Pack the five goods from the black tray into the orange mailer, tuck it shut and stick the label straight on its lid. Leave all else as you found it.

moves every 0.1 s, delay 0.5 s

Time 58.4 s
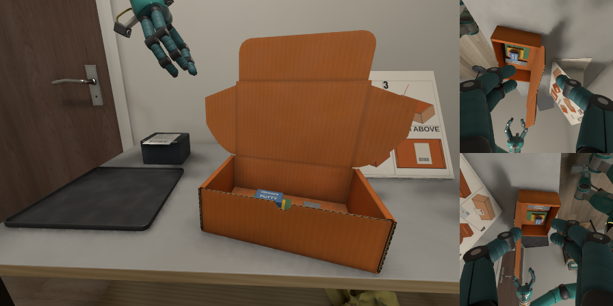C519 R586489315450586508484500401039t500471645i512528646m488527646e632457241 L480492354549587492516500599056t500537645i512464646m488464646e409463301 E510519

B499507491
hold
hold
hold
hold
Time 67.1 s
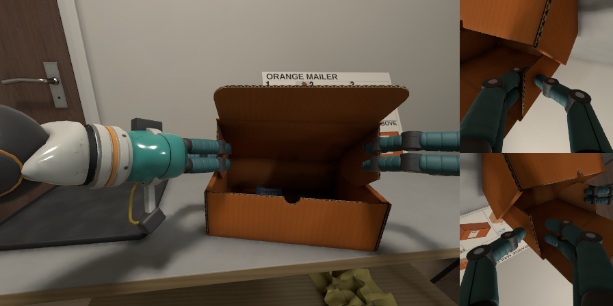C519 R554524311445532577417465456028t500475645i512521647m488520647e638487218 L496526324562526574422527556000t500506644i512492647m488491647e414548235 E510519

R506475497484504493500
R503471497484504493500 Li500524485m500520490
R501469497484504493500
R500468497483504493500
R497470498483504493500
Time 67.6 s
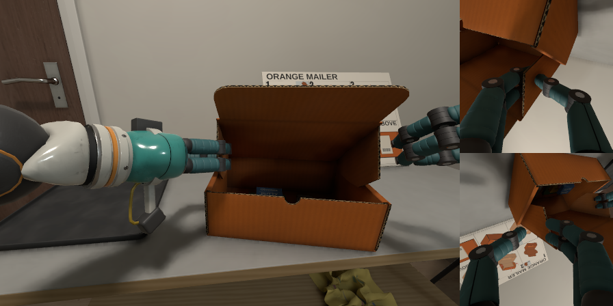C519 R562519309456559568410464473026t500477646i512521647m488521647e638460222 L496526324562526574422527556000t500506644i512492647m488491647e414548235 E510519

R491473499483504494500
R484476500484504493500 Lt500486494
R478479501484505493500
R473483501484505493500
R469485501484504493500
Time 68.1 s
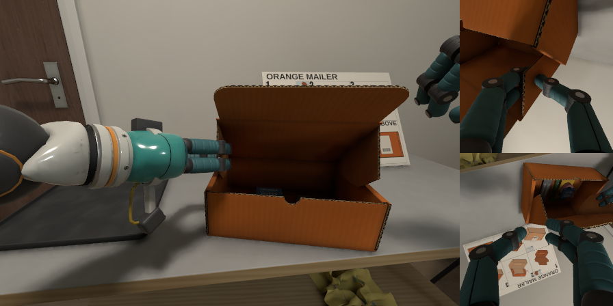C519 R564503307470582549405471491026t500477646i512521647m488521647e636449226 L496526324562526574422527556000t500506644i512492647m488491647e414548235 E510519

R465489502486504493500
R460493503488504494500
R458498504492502496500
R458503505 Li500525484
R465505505499501500500
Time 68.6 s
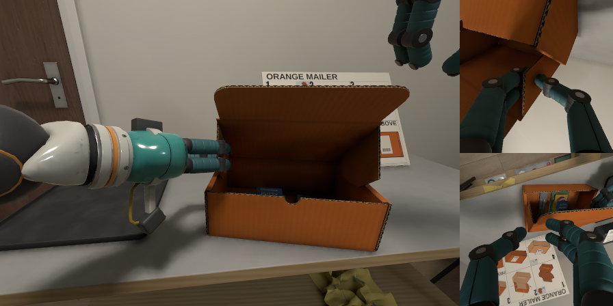C519 R553492306484596523402483506026t500477646i512521647m488521647e625444249 L496526324562526574422527556000t500506644i512492647m488491647e414548234 E510519

R474504504
R484503502
hold
hold
hold
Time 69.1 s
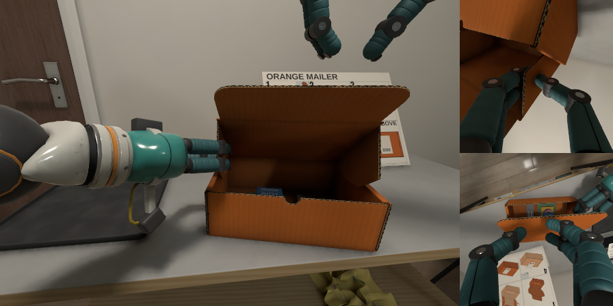C519 R531490307493599508401492512026t500477646i512521647m488521647e604440271 L496526324562526574422527556000t500506644i512492647m488491647e414548234 E510519

hold
hold
R501500501
hold
hold
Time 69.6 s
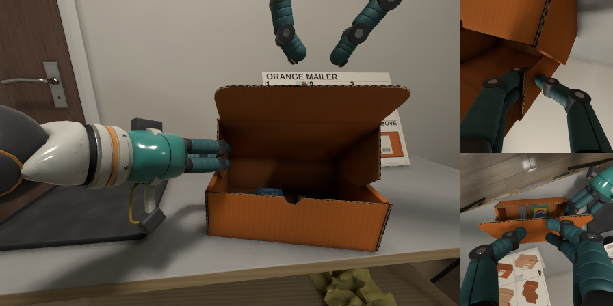C519 R525491308492599508401491513026t500477646i512521647m488521647e597441275 L496526324562526574422527556000t500506644i512492646m488491647e414548235 E510519

R500501501t500502500i500499500m500498500
R499503500t500506500i500495500m500494500 Lt500486495i500525483
R499505500501500500500
R499506499t500506500i500495500m500494500e499499500
R499506499t500506500i500494500m500494500e499499500
R498506499t500506500i500495500m500494500
R498507500501500500500t500506500i500494500m500494500
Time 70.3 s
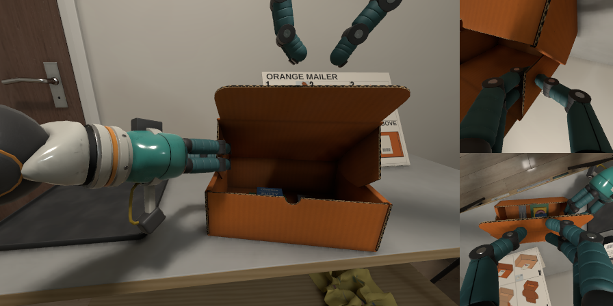C519 R525491308492599508401491513024t500478646i512521647m488520647e597441275 L496526324562526574422527556000t500506644i512493646m488491647e414548235 E510519

R499507500t500506500i500494500m500493500
R499506499t500506500i500494500
R499505500i500494500
R499505500t500506497i500495498m500494497
R499505500t500511495i500491496m500490496
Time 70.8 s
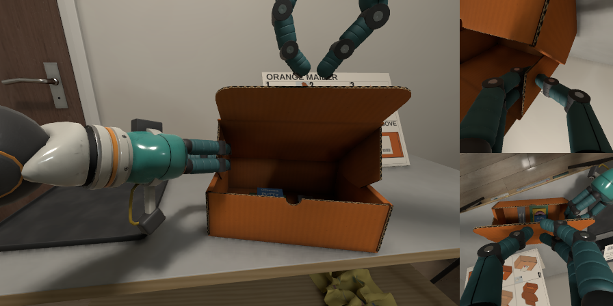C519 R524494307492599509401491513008t500487646i512513647m488512647e597442275 L496526324562526574422527556000t500506645i512493646m488491647e414548234 E510519

R500505500501500500500t500515492i500489494m500488494
R500507499504501499500t500516491i500488494m500487493
R500508497508501499500t500511494i500492496m500491495
R500509495513501499500t500514492i500489495m500488494
R500510493516502498500t500516491i500488494m500487493
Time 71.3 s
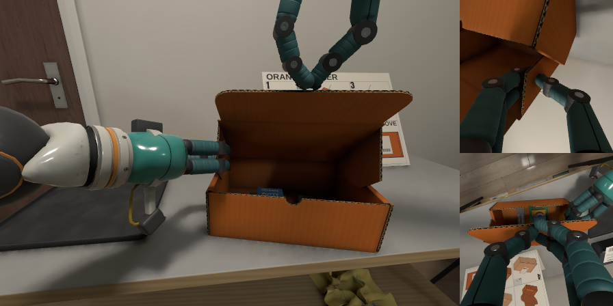C519 R523497307492599510401491513000t500495645i512505646m488504647e597443276 L496527324562526574422527556000t500506645i512493646m488490647e414548234 E510519

R500511493517502498500t500518489i500486493m500485492
R500513494517502499500t500519489m500484492
R500514494517502499500t500518489e496498502
R500515495517502498500i500486493e493501506
R500514497513501499500t500517490i500486494m500485492
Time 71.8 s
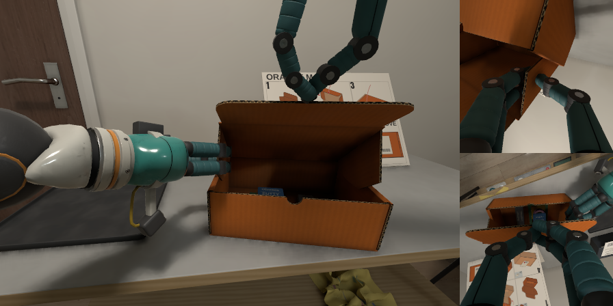C519 R523501305494597525401491513000t500498644i512503645m488502646e598443275 L496527324562527574422526556000t500507645i512493646m488490647e414548234 E510519

R500514498509501500500
R500514499506501500500t500516490i500487494m500486492
R500514500504500500500t500514492i500489495m500487494
R500509500m500488494
R500504500501501500500 Lt500485493i500525483m500521489
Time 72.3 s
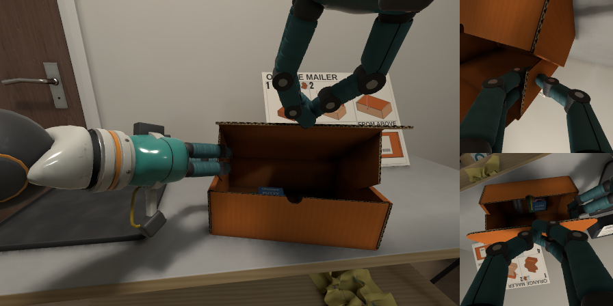C519 R523506302498586551401490513000t500499643i512502644m488502646e596442276 L496528324562527574421526556000t500507645i512493646m488490647e414548234 E510519

Rt500513493i500490495
hold
Rm500488494 Lt500489495i500519489m500516492
Rt500512493m500489494 Lt500496499i500507497m500506498
L500500498t500501500i500499500m500499500
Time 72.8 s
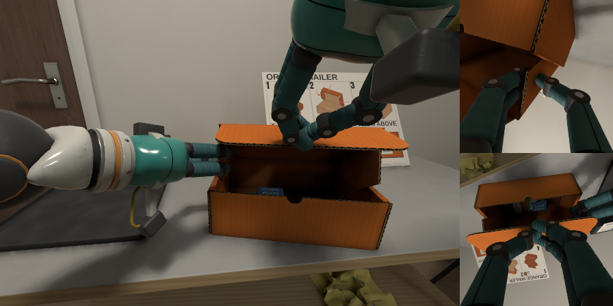C519 R522512301499580560401489513000t500499643i512502645m488502646e594447278 L496528324562527574421526556000t500507645i512493646m488491647e414548234 E510519

Rt500513493 L499499497t500502500i500498500m500498500e504503496
Rt500514492m500488494 L500498496499502498500t500503499i500497499m500497499e504503495
L499496492498508496500t500503499i500496499m500496499e489497499
L496494488496513495500t500511500i500490500m500490500e471488506
L490494489493512497500t500512500m500493500e466483512
L486494492490508500500t500508500e470483517
L484494497487503504500t500502500e479485522
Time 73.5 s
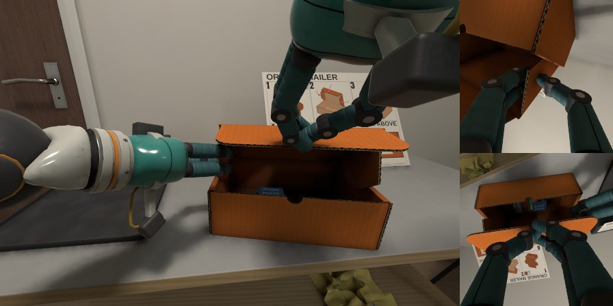C519 R522512301499579561402489513000t500499643i512502645m488502646e594447279 L496528324562527574422527556003t500510646i512491647m488488648e415549233 E510519

L482496503485499508500e488486528
L485495510485497509500e494484538
L489495516485496510500e494478546
L492494522485496510500e498474551
L494493525485497509500
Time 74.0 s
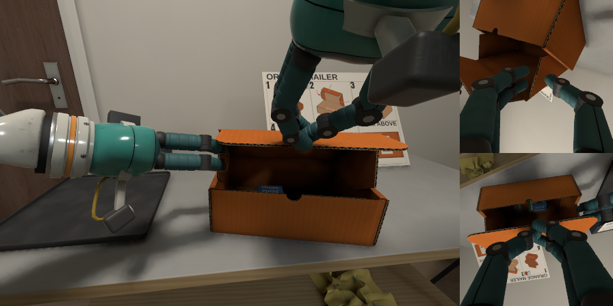C519 R522512301499579561402489513000t500499643i512502645m488502646e594447279 L493525318575530559434537565024t500522645i512481646m488480647e403543237 E510519

L496494526484497509500
L497494526484497510500
L500495527485497510500
L503496528485497510500
L509499529485497509500
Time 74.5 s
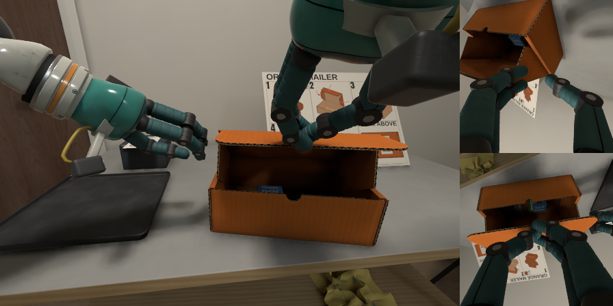C519 R522512301499579561402489513000t500499643i512502645m488502646e594447279 L486523322567555551426542552024t500521645i512480647m488480647e399532258 E510519

L516502531486496509500
L526506533486496509500
L533510535487497509500
L534512533488498508500
L533511530489498507500
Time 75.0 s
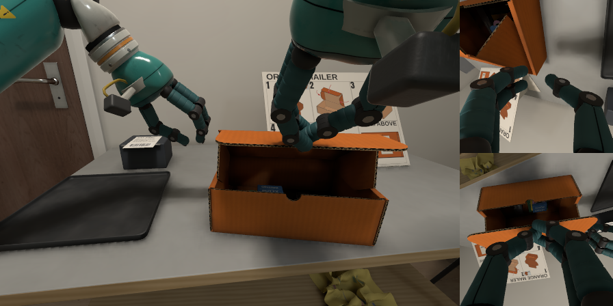C519 R522512301499579561402489513000t500499643i512502645m488502646e594447279 L484521338551580532415541534024t500521645i512480647m488480647e407518283 E510519

L534513524491497506500
L538516517494498505500
L539519508497499503500
L539520499499499501500
L534520494
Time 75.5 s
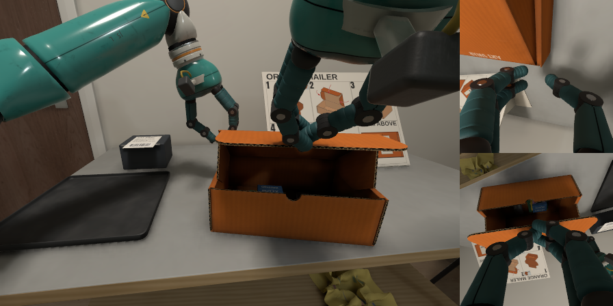C519 R522512301499579561402489513000t500499643i512502645m488502646e594447279 L496524354537592512408534520024t500521645i512480647m488480647e432502301 E510519

L529517492501500500500
L520512491
L509506489
L501503488
L498503488
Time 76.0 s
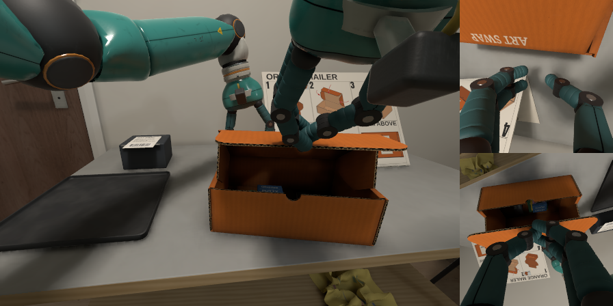C519 R522512301499579561402489513000t500499643i512502645m488502646e593447279 L516533363528596499405528512024t500521645i512480647m488480647e458490304 E510519

L499502492
Ri500489495 L500502494
hold
hold
R501501503
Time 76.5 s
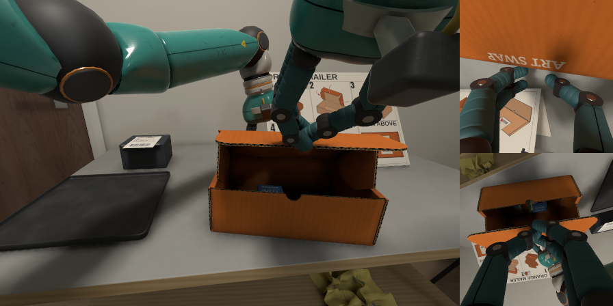C519 R522512301499579561402489513000t500499643i512502645m488502646e594447279 L527539357528596500405528513024t500521645i512480647m488480647e462494302 E510519

R501505508
R502510512500499500500
R502513514
R502514513
R501514513
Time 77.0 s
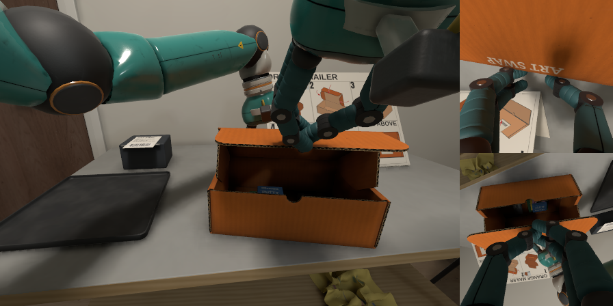C519 R522512301499580560402489513000t500499643i512502645m488502646e594447279 L527539355528596501405528512024t500521645i512480647m488480647e460496302 E510519

R501513513t500513493
R501513512
R501514512i500490495e498506502
R501514512t500512493m500490495
R501511511
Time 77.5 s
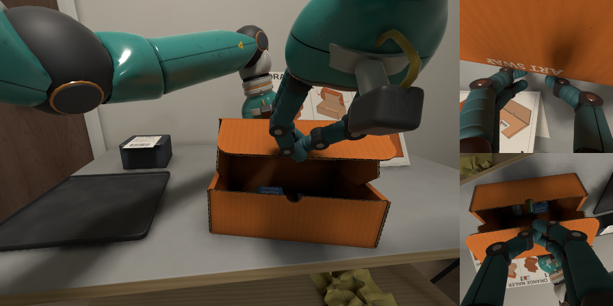C519 R523517305498580560401489512000t500499643i512503645m488502646e595451279 L527539355528596500405528512024t500521645i512480647m488480647e460496302 E510519

R501507508t500513493m500490495
Rm500489495
Rt500511494i500491496m500491496
Rt500506497i500496498m500495498
Rt500501499i500499500m500499500 Li500501500
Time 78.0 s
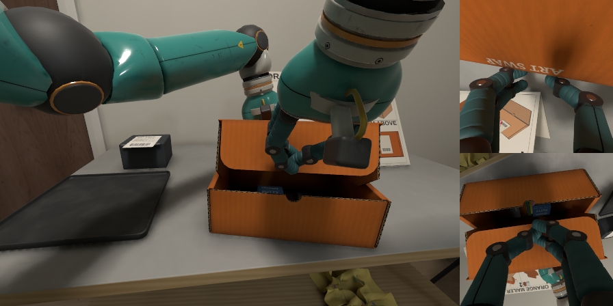C519 R523524311499580560401489512000t500498644i512502645m488501645e595454280 L527539355528596500405528512024t500521645i512480646m488480647e460496302 E510519

Rt500498501i500502501m500502501
Rt500498500
hold
Rt500500499i500501500m500501500
L500500499
L500495499500500501500
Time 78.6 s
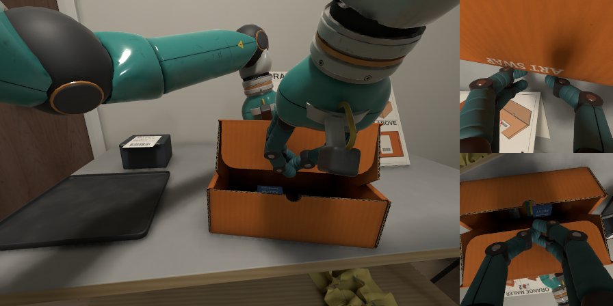C519 R524525313498580560401489512000t500497644i512503646m488502646e595456280 L527539355528596500405528512024t500521645i512480646m488480647e460496302 E510519

L500489499
Ri500500499 L500485497500500500500i500501500
Ri500499500 L500485493
L499486489
Rm500501501 L498487486e495506498
L498488486
L499489485
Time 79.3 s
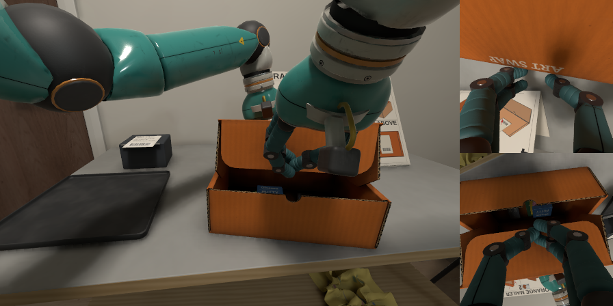C519 R524525313498580560401489512000t500496644i512504646m488503645e595456280 L527537355527596500404527511024t500521645i512480647m488480647e460495302 E510519

L499489486i500499500
Rt500499500 L499489486
Rm500502501 L498491487
L498494489
L499498493t500501501
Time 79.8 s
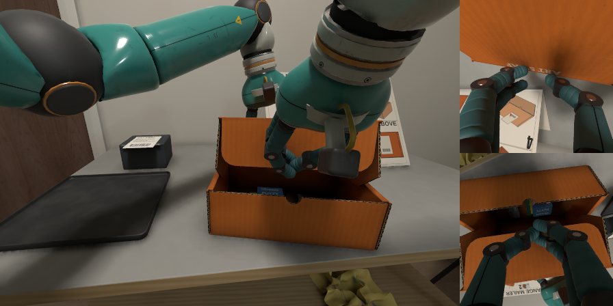C519 R524526313498580561401489512000t500495644i512504646m488503645e595456280 L526529349528596501405527512024t500521645i512480647m488480647e457497302 E510519

Lt500502501
hold
Lt500503501
hold
R500499501498499500500 L501504496
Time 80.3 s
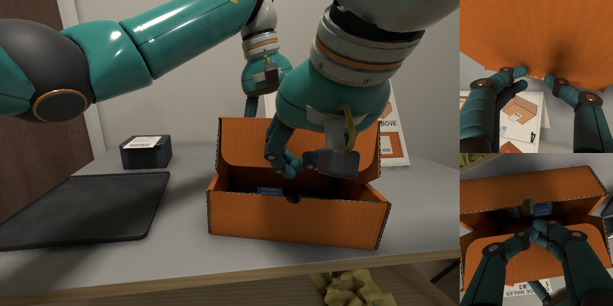C519 R524526313498580560401489512000t500495644i512503646m488503646e595456280 L525523342528596501405527512023t500520645i512480647m488480647e454498302 E510519

R500499501495498500500 L500506494t500504501
R501499502494499500500 L500507494
R500498502495499500500 L500507495
R500499501495499500500m500501500 L500507496t500505502
R500501500494500501500 L500507496t500506502
R499503499494500501500t500501500 L501508495
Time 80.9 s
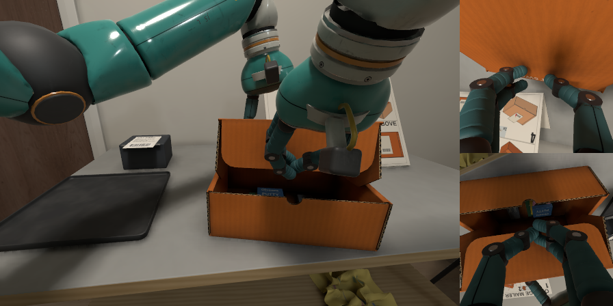C519 R524526313498581558401489511000t500495644i512503646m488503646e595456280 L525523341528596501405527512023t500520645i512480647m488480647e454499302 E510519

R500505499495499500500 L501508495499499500500t500507503
R500506499495499500500 L500508496
R500507499494499501500 L500508496t500507503
R499507500494499501500 L500508496
R499506500495500500500 L500508496t500508502
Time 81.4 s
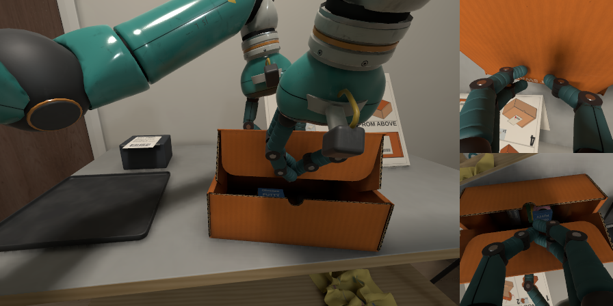C519 R524526312497587550401490511000t500495644i512503646m488503646e597454279 L525524340528596501404527512022t500519645i512480647m488480647e453500301 E510519

R499505500495500500500 L500508496
R500503501495499501500 L500508496
R500501502 L500508497
R500500502499500500500
Lt500508502
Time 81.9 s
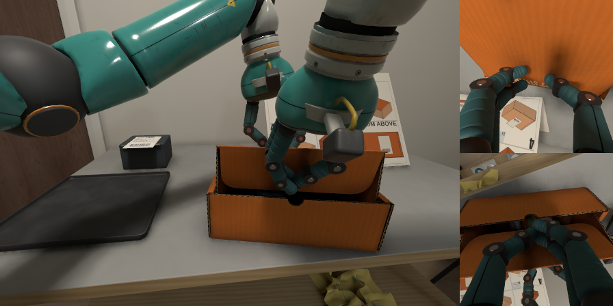C519 R524531311495592539401490511000t500495644i512503646m488504646e597456279 L525526338527596501404527511023t500520646i512480647m488480647e453502301 E510519

hold
R500497501
R500494496497499502500t500497500i500503500m500503501
R501490491493498504500t500491501i500508500m500509501 L500508497
R510486492491498504500t500487501i500512501m500513501 L499510494499499500500
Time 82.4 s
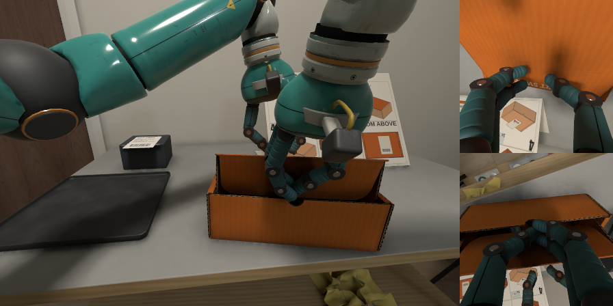C519 R524533310495594533401491511000t500495644i512503646m488504646e597457279 L525526338528596501404527511024t500520645i512480647m488480647e452502301 E510519

R521483496490498504500t500489501m500512500 L499511492499498500500t500509503
R532480504490498505500m500508500 L499513492499498500500
R540480512491498505500t500498500 L500516493
R540481525492498507500m500498499 L500520494
R536485537492499508500m500496498e514500487 L500522493t500514504
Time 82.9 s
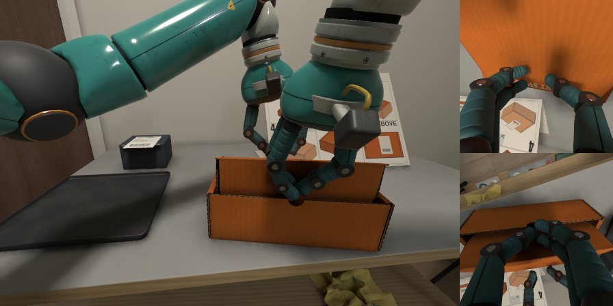C519 R524530307491596526401488510001t500490644i512508646m488509647e599456278 L525527337527596501404527511024t500521645i512480647m488480647e452503300 E510519

R527492540492498509500m500497499 L500511498t500510502
R521495544494498509500t500501501m500497500 L500508499499500500500
R518497543494498509500 L500499499501504503500
R516497539495499508500 L498488499504509506500e501485508
R513498530497499506500 L492481503507512507500t500506502e494476512
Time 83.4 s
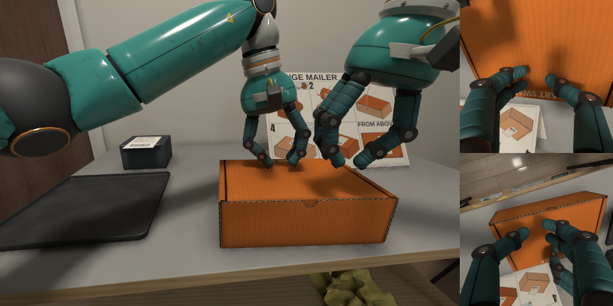C519 R542521313480598507402479508018t500482645i512516647m488520647e613454267 L525531335527596502404527509025t500521646i512480647m488480647e451506299 E510519

R508498521499499504500 L485482505507513508500t500495499e487473512
R504499510499500502500 L478489506507513508500t500492498e479474511
R501501503 L473495507507514508500t500492498e472475509
L470497507507514508500e470474508
L470497507508513508500e471473506
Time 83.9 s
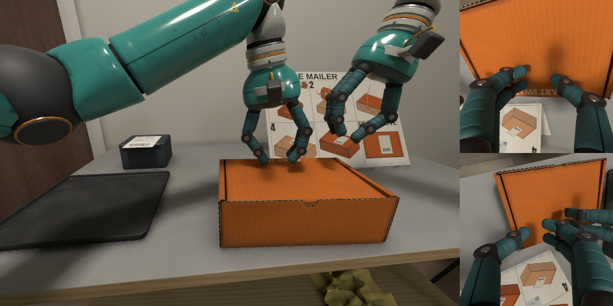C519 R553518334464593495407465508016t500483646i512516647m488516647e609460271 L524528334521598504404520519033t500530648i512480647m488480647e451503300 E510519

L471498507508513509500e473476503
R501500500 L471497507507514509500
L470498507507514509500
L470498507507513509500
L470498507507513509500
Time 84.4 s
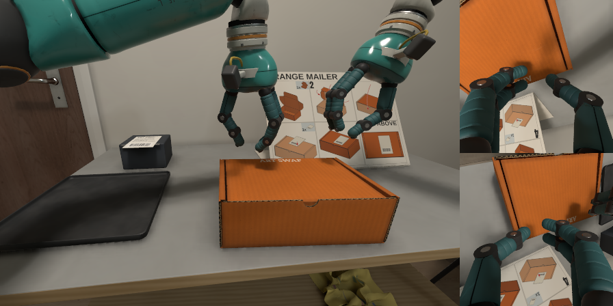C519 R555517338461592493408462508016t500483646i512516647m488516647e606462274 L512524337509599513410503543025t500522646i512480647m488480647e439489306 E510519

L471498506507514509500
L471498506507514509500
L470498507508513508500
L470499507508513508500
L470500507508513509500
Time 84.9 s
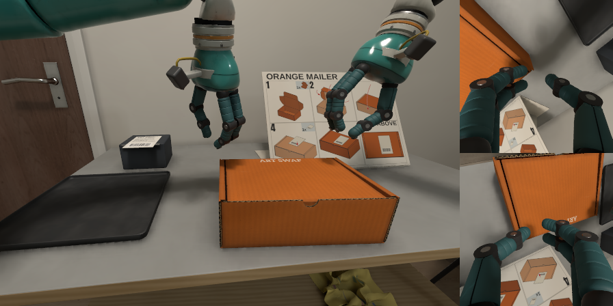C519 R555518338462592493408462508016t500483646i512516647m488516647e606462274 L493522341497596529427478565025t500521646i512480647m488480647e425481306 E510519

L469502509508513509500
L468505511509512509500
L467508513511511509500
L467512515512510508500
L469515517512508507500
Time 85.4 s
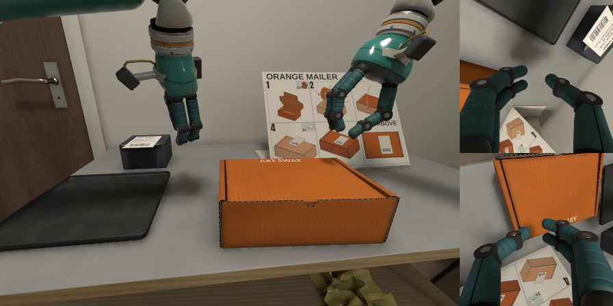C519 R555518338462592493408462508016t500483646i512516647m488516647e606462274 L477521345491589545451457576025t500521646i512480647m488480647e411477302 E510519

L470517518512506506500e480502485
L470518518512506506500
L471518517512506506500
L476515514510505505500
L483511511507504504500
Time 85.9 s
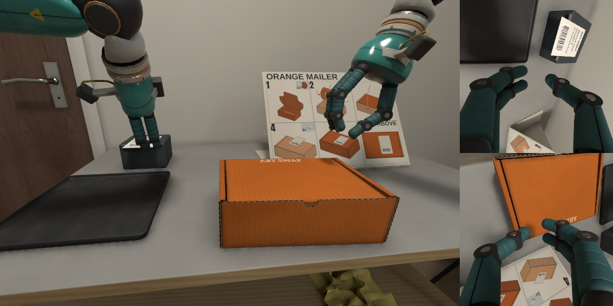C519 R555518338462592493408462508016t500483646i512516647m488516647e606462274 L459525353489576564476436573025t500521646i512480647m488480647e396476293 E510519

L491506506
hold
hold
hold
L500500500
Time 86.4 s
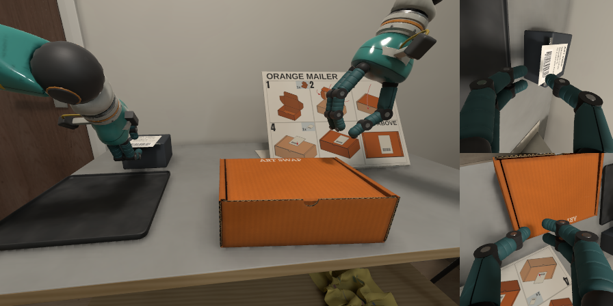C519 R555517338462592493408462508016t500483646i512516647m488516647e606461274 L444533362489561579491420560025t500521646i512480647m488480647e386478285 E510519

L500501503t500501500m500499500
L499503508
L499504512501501500500
L499504513
L499505512500501500500
L500504512
L500503509
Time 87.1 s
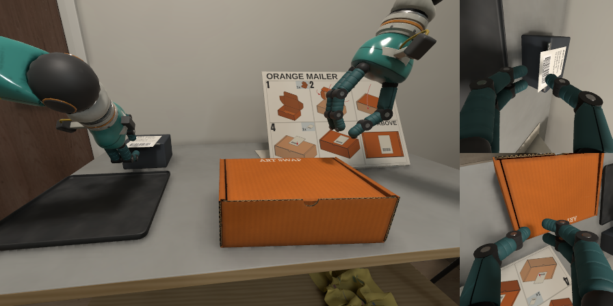C519 R555517338462592493408462508016t500483646i512516647m488516647e606461274 L443534363489559580492419559025t500521646i512480647m488480647e385479284 E510519

hold
hold
L500500500
hold
Lt500485498i500508501m500508501
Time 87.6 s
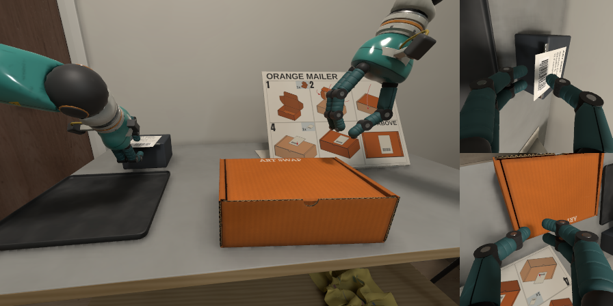C519 R555517338462592493408462508016t500483646i512516647m488516647e606461274 L442537370490559580493419558026t500522646i512480647m488479647e387481286 E510519

hold
Lt500485498i500509500m500509500
Lt500492498i500508499m500508499
Lt500493498
Lt500490496
Lt500489495i500503499
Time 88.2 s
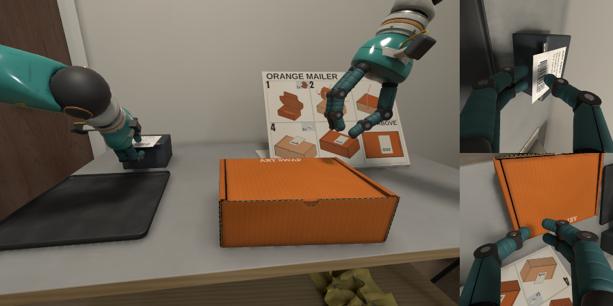C519 R555517338462592493408462508016t500483646i512516647m488516647e606461274 L442537371490559580493419558016t500515645i512482648m488482648e388481286 E510519

Lt500488495i500504498m500504499
Li500506497m500506498
Li500508496m500508497
Lt500491495i500510496m500509496
Lt500492495i500511495m500510495
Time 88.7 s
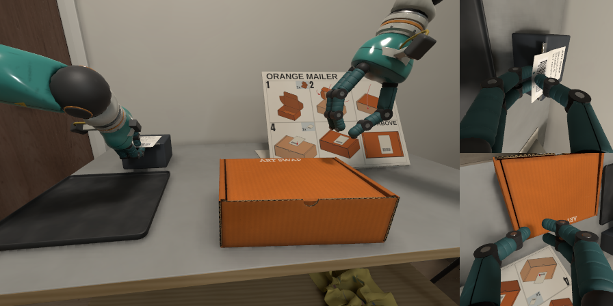C519 R555517338462592493408462508016t500483646i512516647m488516647e606461274 L442537371490558581493419558000t500505644i512490647m488490647e388481286 E510519

hold
L500497498
L500489496e497489499
L502482493
L504479490499501500500t500499499i500500501m500499500
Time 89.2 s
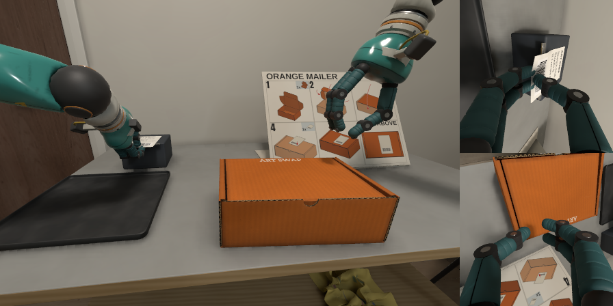C519 R555518338462592493408462508016t500483646i512516647m488516647e606462274 L442537372490558581493419558000t500504644i512490647m488490647e388481286 E510519

L509475488498501500500t500498499m500499501
L516471484497501499500t500497499i500500501
L524469480496501499500t500496498m500500501
L529469478496502500500i500503499m500502501
L535473477496502500500t500496499i500505497m500503500e516489514
